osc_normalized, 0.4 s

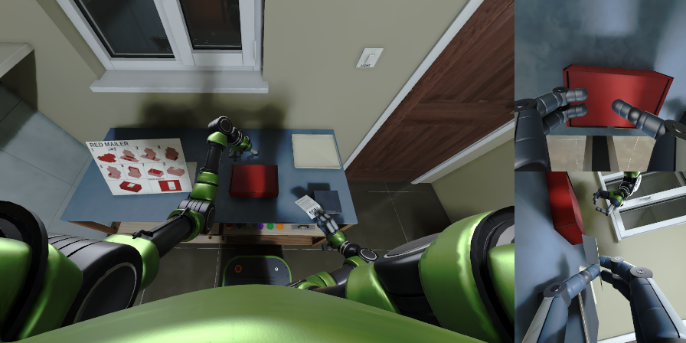R 340 -268 116, 84 53 9, -1 -16 99, 0, tips 0 -7 144, 12 5 147, -12 6 146. L 608 68 156, 2 -5 -100, -2 -100 5, 30, tips 0 23 128, 12 -24 130, -12 -23 130. Base. Camera 100 0 911, 50 1 -87, 1 -100 0

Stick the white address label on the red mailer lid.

[0.511, 0.322, 0.180, -0.254, 0.383, 0.084, 1.00, 0.000, 0.000, 0.000, 0.000, 0.000, 0.000, 0.000, 0.000, 0.000, 0.000, 0.000, 0.000, 0.000, 0.000, 0.000, 0.47, 0.000, 0.020, 0.012, 0.000, -0.003, 0.009, 0.000, -0.009, 0.004, 0.000, 0.000, 0.000]
